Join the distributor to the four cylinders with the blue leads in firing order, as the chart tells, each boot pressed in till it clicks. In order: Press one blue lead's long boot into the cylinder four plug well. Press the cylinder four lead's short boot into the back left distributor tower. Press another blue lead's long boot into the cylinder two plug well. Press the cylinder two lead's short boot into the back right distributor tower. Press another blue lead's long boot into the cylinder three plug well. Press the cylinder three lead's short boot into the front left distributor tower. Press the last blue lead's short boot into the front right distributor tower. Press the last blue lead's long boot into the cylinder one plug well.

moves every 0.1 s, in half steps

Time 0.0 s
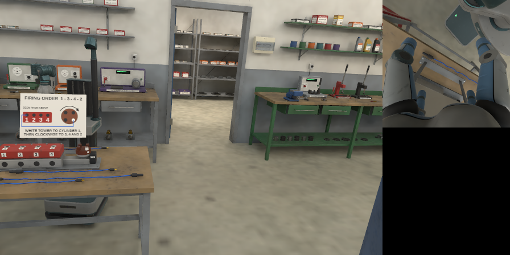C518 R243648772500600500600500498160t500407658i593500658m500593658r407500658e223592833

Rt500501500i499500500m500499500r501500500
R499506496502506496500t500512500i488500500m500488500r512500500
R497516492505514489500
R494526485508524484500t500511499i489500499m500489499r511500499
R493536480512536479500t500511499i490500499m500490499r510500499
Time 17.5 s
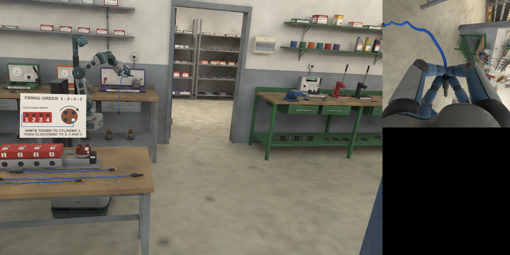C518 R364598902550562561583445487013t500486653i511500652m500518654r478500656e282592838

B510500502
B510500501
B510500501
B510500501
B509500501
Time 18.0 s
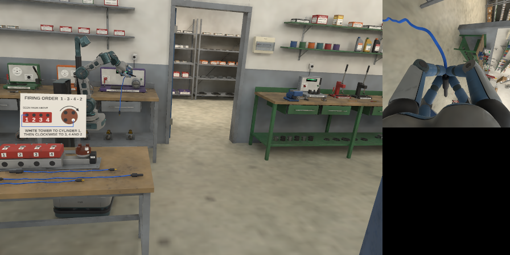C518 R369598903550562561583445488013t500486653i512500652m500518654r478500656e288592838

B508500500
B506500500
B505500500
B504500500
hold
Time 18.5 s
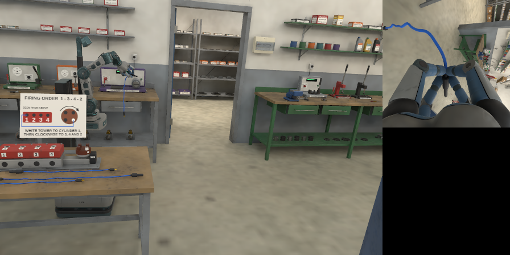C518 R372598904549562561583445488013t500486653i512500652m500518654r478500656e291592839

hold
B501500499
B502500499
B504500500
B505500500
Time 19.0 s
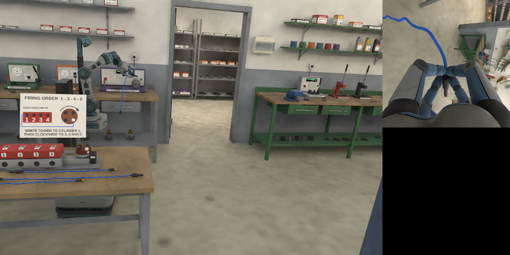C518 R373598904550562561583445488013t500486653i512500652m500518654r478500656e292592839

B506500501
B507500501
B508500501
B509500501
B510500502
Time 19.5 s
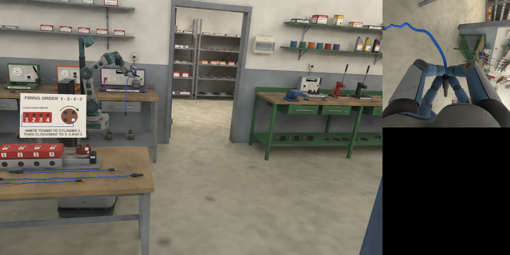C518 R377598904549562561583445488012t500486653i511500652m500518654r478500656e296592839

B510500502
B510500502
B510500501
Rm500467477 B510500501
B510500501
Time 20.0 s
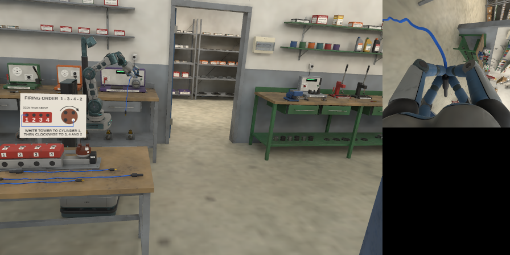C518 R383598905549562562583445488012t500486653i511500652m500518654r478500656e302592840

B509500501
B508500501
B508500500
B507500500
B505500500
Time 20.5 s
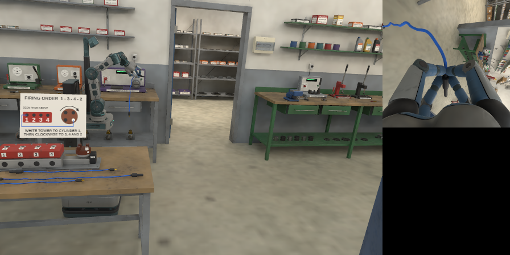C518 R387598906549562562583445489012t500486653i511500652m500518654r478500656e306592840

B503500500
B502500500
hold
B501500500
B502500500
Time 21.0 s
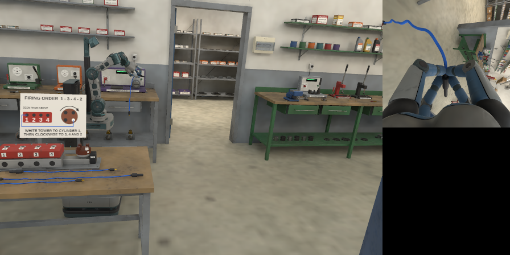C518 R388598906549562562583445489012t500486653i511500652m500518654r478500656e307592841

B504500500
B505500500
B506500500
B507500501
B508500501
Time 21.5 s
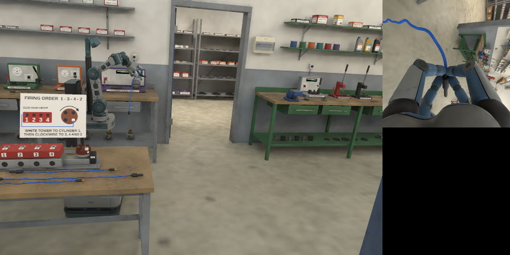C518 R391598907549562562583445489012t500486653i511500652m500518654r478500656e310592841

B509500501
B510500501
B510500501
B510500502
B510500502
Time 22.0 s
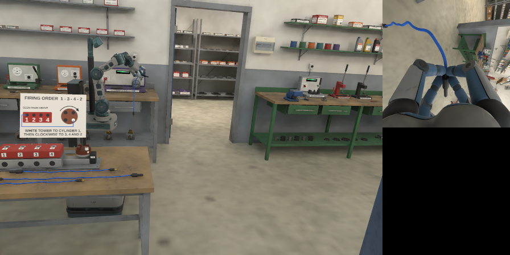C518 R396598907549562562583445489012t500486653i511500652m500518654r478500656e316592841

B510500501
B510500501
B510500501
B508500501
B507500500
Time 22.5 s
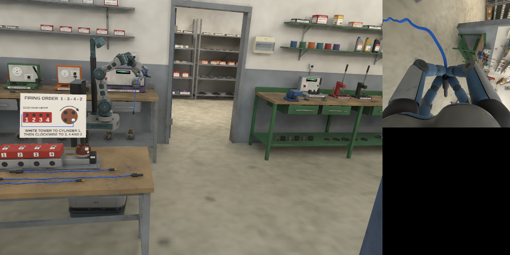C518 R401598908548562562583445489012t500486653i511500652m500518654r478500656e321592842

B506500500
B505500500
B503500500
B502500500
hold
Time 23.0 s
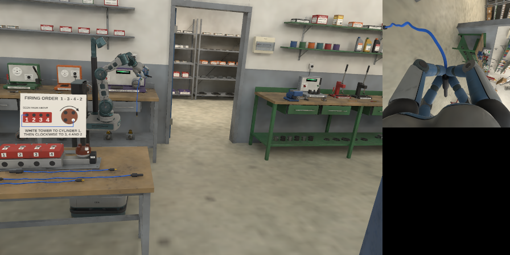C518 R403598909548562562583445490012t500486653i511500652m500517654r478500656e323592842

B501500500
B502500500
B504500500
B506500500
B507500500
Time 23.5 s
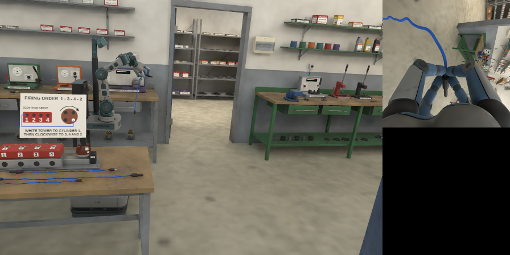C518 R405598909548562562583445490012t500486653i511500652m500517654r478500656e325592842

B507500501
B508500501
B509500501
B510500501
B510500501
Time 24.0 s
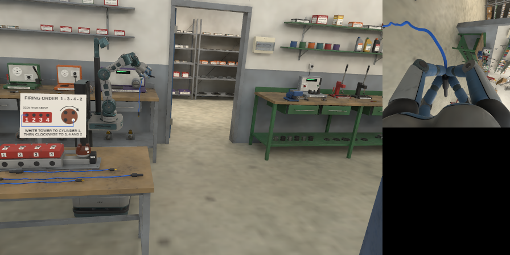C518 R410598910548562562583445490012t500486653i511500652m500517654r478500656e330592843

B511500501
B511500501
B510500502
B509500501
B509500501
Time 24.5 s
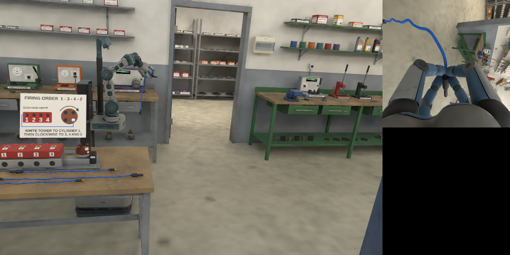C518 R415598911548562562583445490012t500486653i511500652m500517654r478500656e335592844

B508500501
B507500501
B506500500
B504500500
B503500500
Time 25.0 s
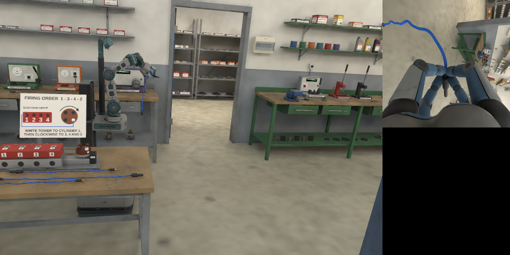C518 R418598911548562563583445490012t500486653i511500652m500517654r478500656e339592844

hold
hold
B501500500
B503500500
B504500500
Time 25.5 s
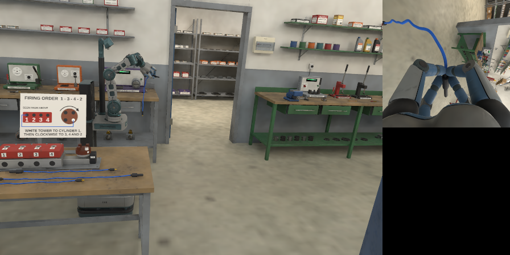C518 R419598912548562563583445490012t500486653i511500652m500517654r478500656e340592844

B506500500
B507500501
B508500501
B508500501
B509500501
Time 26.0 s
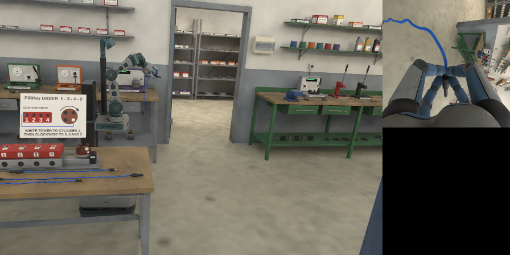C518 R423598912548562563583445490012t500486653i511500652m500517654r478500656e344592845

B510500501
B511500501
B511500501
B510500501
B509500501
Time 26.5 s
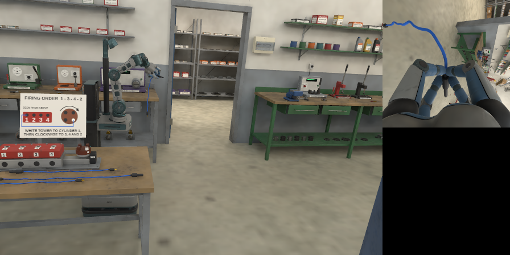C518 R429598913547562563583445491012t500486653i511500652m500517654r478500656e349592846

B509500501
B509500501
B508500501
B507500501
B505500500
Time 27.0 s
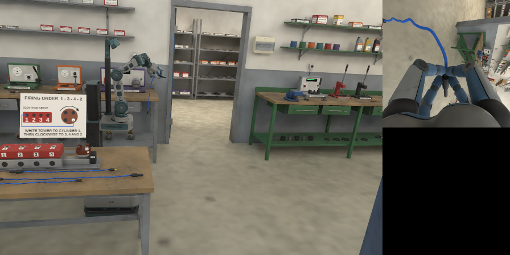C518 R433598914547562563583445491012t500486653i511500652m500517654r478500656e354592846

B504500500
hold
hold
B501500500
B502500500
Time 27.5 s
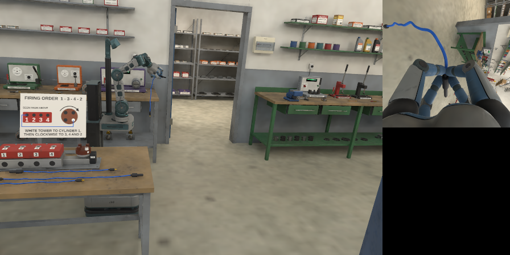C518 R434598914547562563583445491012t500486653i511500652m500517654r478500656e355592846

B503500500
B505500500
B506500501
B507500501
B508500501
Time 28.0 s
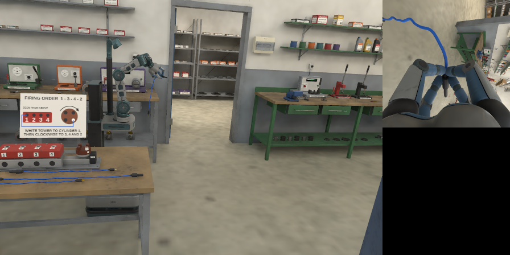C518 R437598915547562563583445491012t500486653i510500652m500517654r478500656e358592847

B509500501
B510500501
B511500501
B511500501
B510500501
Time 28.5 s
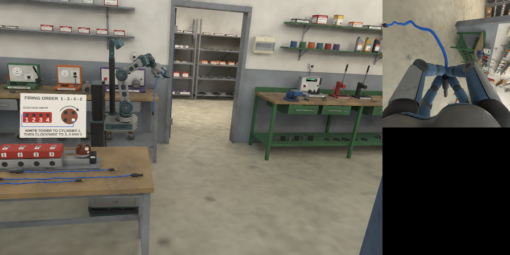C518 R442598916547562563583445492012t500485653i510500652m500517654r478500656e364592848

B510500501
B510500501
B509500501
B508500501
B507500500
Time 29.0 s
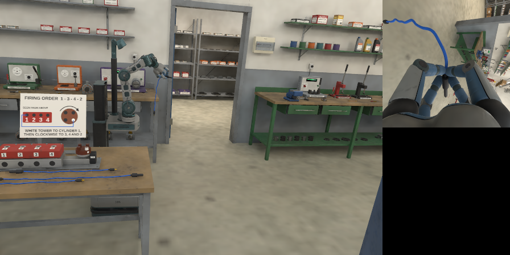C518 R447598917547562563583445492012t500485653i510500652m500517654r478500656e369592848

B506500500
B505500500
B504500500
hold
hold
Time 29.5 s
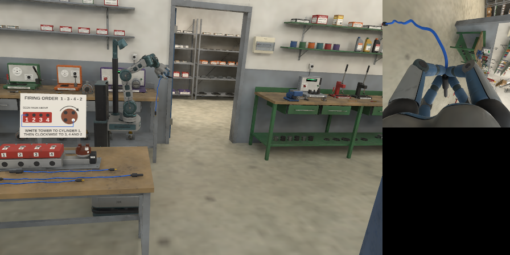C518 R449598917547562563583445492012t500485653i510500652m500517654r478500656e371592849

B501500500
B502500500
B504500501
B505500501
B506500501
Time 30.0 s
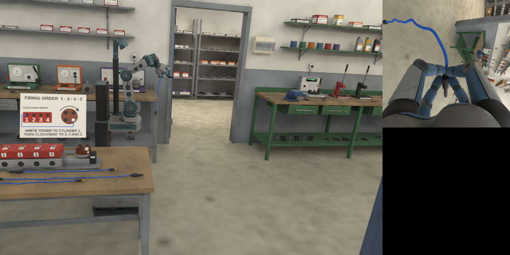C518 R451598918547562564583445492012t500485653i510500652m500517654r478500656e373592849

B507500501
B509500501
B510500501
B510500501
B510500501
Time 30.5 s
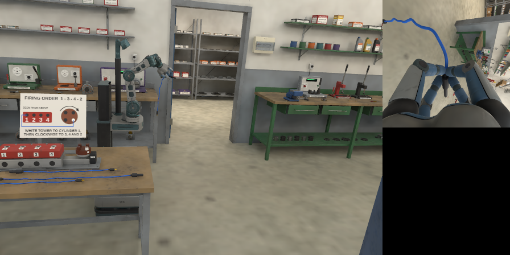C518 R456598919546562564583445492012t500485653i510500652m500517654r478500656e377592850

B510500501
B510500501
B510500501
B510500501
B509500500
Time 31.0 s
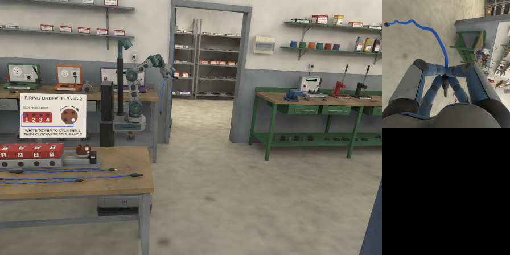C518 R461598920546562564583445493012t500485653i510500652m500517654r478500656e383592851

B508500500
B507500500
B506500501
B505500501
B503500500
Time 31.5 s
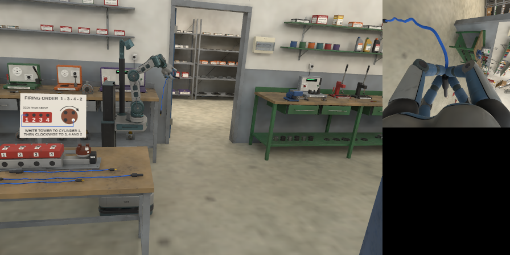C518 R464598920546562564583445493012t500485653i510500652m500517654r478500656e387592851

B502500500
hold
B502500500
B504500500
B507500500
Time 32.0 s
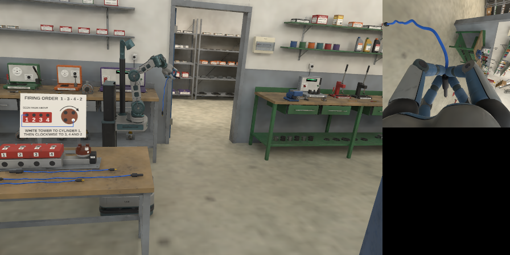C518 R466598921546562564583445493012t500485653i510500652m500517654r478500656e388592851

B509500501
B511500501
B513500502
B515500502
B516500502
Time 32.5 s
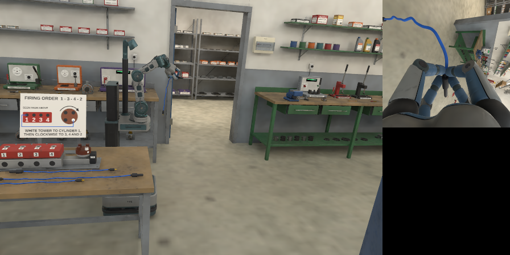C518 R472598922546562564584445493012t500485653i510500652m500517654r477500656e394592852

B516500502
B516500501
B516500501
B516500501
B515500502
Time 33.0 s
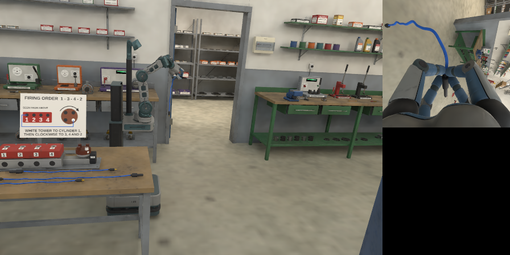C518 R481598924545562564584445494012t500485653i510500652m500517654r477500656e403592854

B513500501
B511500501
B509500501
B507500501
B505500500
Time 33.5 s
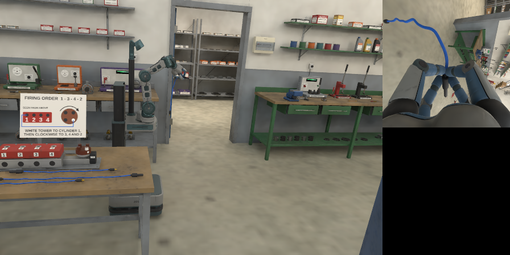C518 R486598925545562565584446494012t500485653i510500652m500517654r477500656e409592855

hold
hold
B501500499
R499500498500502500500 B503500498
R502500499 B504500496
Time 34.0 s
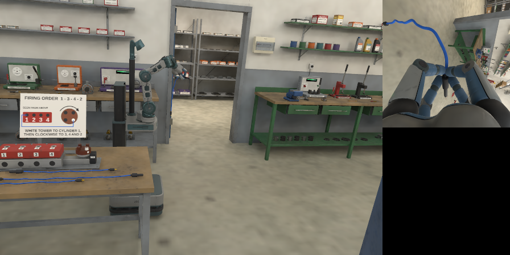C518 R487598925546562564584445493012t500485653i510500652m500517654r477500656e410592855

B505500495
B506500495
B507500495
B508500494
B509500493
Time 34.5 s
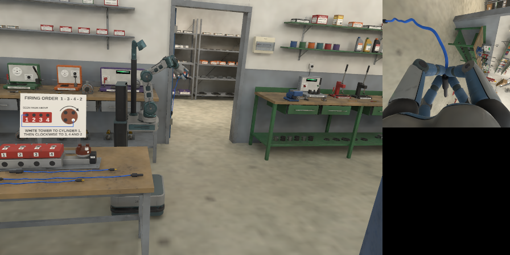C518 R491598924547562563583446491012t500485653i510500652m500517654r477500656e413592855

B510500493
B510500493
B510500493
B510500492
B511500492
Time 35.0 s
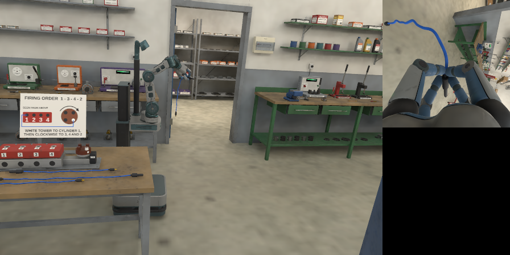C518 R498598921549562562583445489012t500485653i510500652m500517654r477500656e417592855

B511500492
B510500493
B509500493
B509500493
B509500494
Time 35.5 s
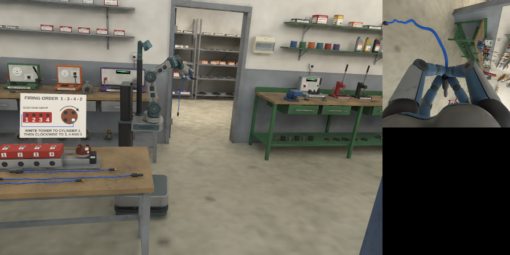C518 R503598919550562560583445487012t500485653i510500652m500517654r477500656e421592855

B508500495
B507500495
B506500495
B505500496
hold
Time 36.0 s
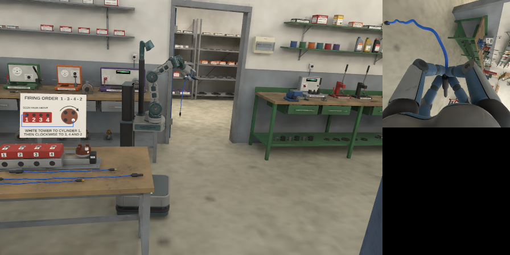C518 R507598918551562560583446485012t500485653i510500652m500517654r477500656e424592855

B502500499
hold
hold
Rr538500474 B501500499
B503500498
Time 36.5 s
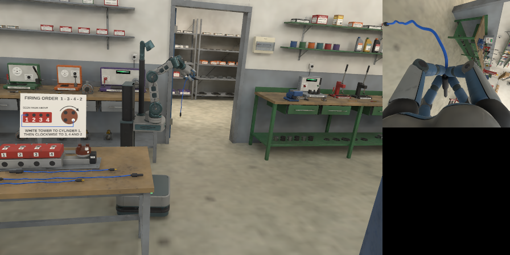C518 R508598918552562559582445485012t500485653i510500652m500517654r477500656e425592855

B504500497
B505500496
B506500495
B508500494
B509500494
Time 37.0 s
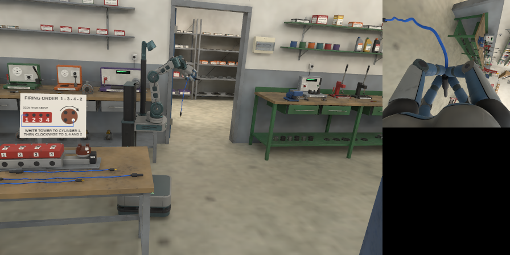C518 R512598916553562559582445484012t500485653i509500652m500517654r477500656e427592855

B509500494
B509500493
B510500492
B510500492
B510500493
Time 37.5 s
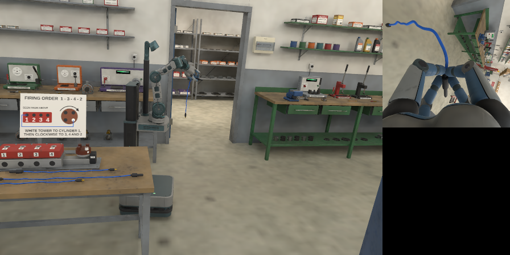C518 R518598914554562557582445481012t500485653i509500652m500517654r477500656e431592855

B511500493
B511500492
B510500492
B509500493
B509500494
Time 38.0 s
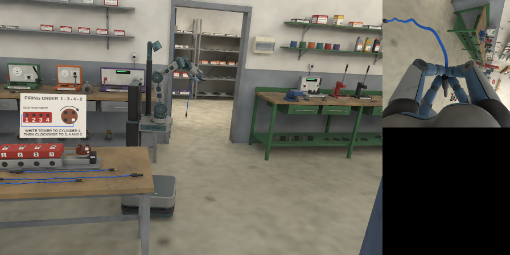C518 R523598911556562556581445479012t500485653i509500652m500516654r477500656e436592855

B508500494
B508500495
B507500495
B505500496
B504500497
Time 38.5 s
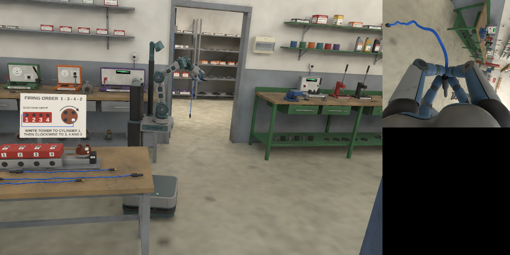C518 R527598909557562555581445478012t500485653i509500652m500516654r477500656e439592854

B503500498
hold
hold
B501500500
B502500499
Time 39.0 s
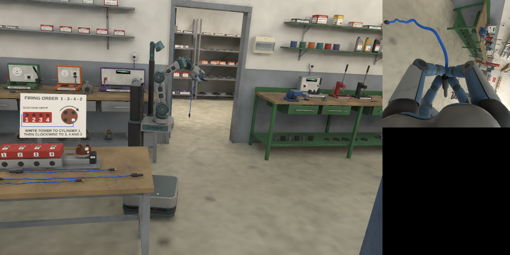C518 R528598909557562554581445477012t500485653i509500652m500516654r477500656e439592854

B504500498
B505500497
B505500496
B506500495
B508500494
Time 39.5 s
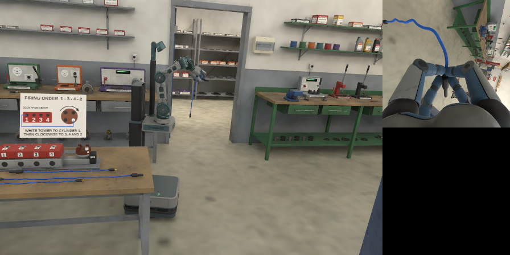C518 R531598907558562554580445476012t500485653i509500652m500516654r477500656e441592854

B509500493
B509500493
B509500493
B510500493
B511500492
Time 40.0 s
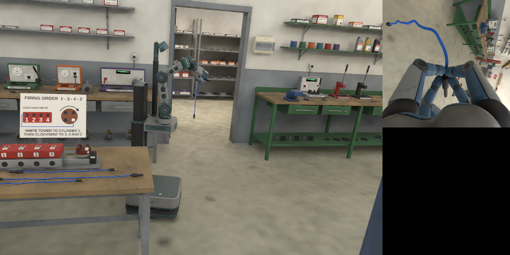C518 R537598904559562552580445474012t500485653i509500652m500516654r477500656e445592853

B511500492
B510500492
B510500493
B510500493
B510500493
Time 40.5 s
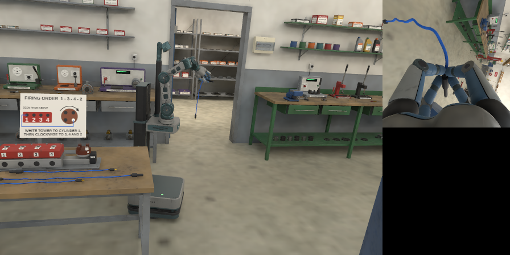C518 R543598901560562550579445472012t500485653i509500652m500516654r477500657e450592853

B509500493
B508500494
B507500495
B506500496
B506500496
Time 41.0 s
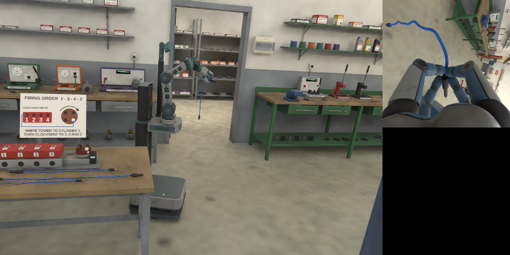C518 R547598899561562549578445470012t500485653i509500652m500516654r477500657e453592852

B505500497
B503500498
hold
B501500499
hold
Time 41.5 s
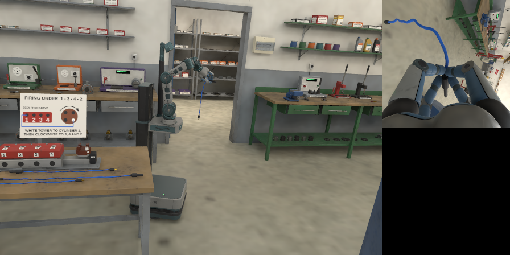C518 R548598898562562549578445470012t500485653i509500652m500516654r477500657e454592852

B502500499
B503500498
B505500497
B506500495
B507500494
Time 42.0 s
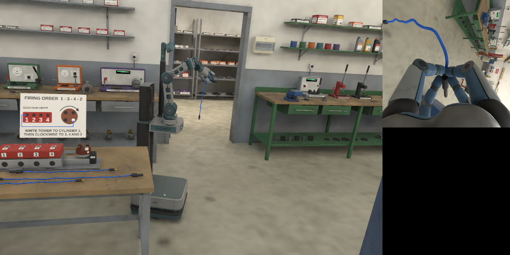C518 R550598896562562548578445469012t500485653i509500652m500516654r477500657e456592851

B507500494
B508500494
B509500493
B510499493
B511499493
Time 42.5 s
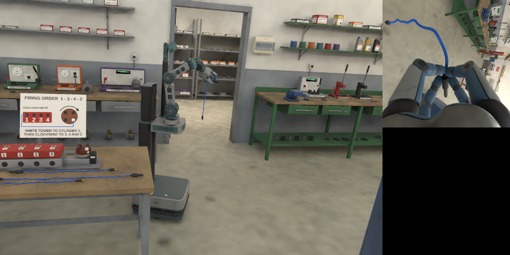C518 R555598893564562546577445467012t500485653i509500652m500516654r477500657e459592851

B511499493
B510500493
B510500493
B510499493
B510499493
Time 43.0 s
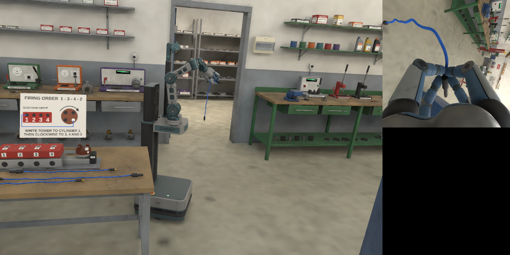C518 R561598889565562545576445465012t500485653i509500652m500516654r477500657e464592850

B509500494
B508500495
B508500494
B507500495
B505500496
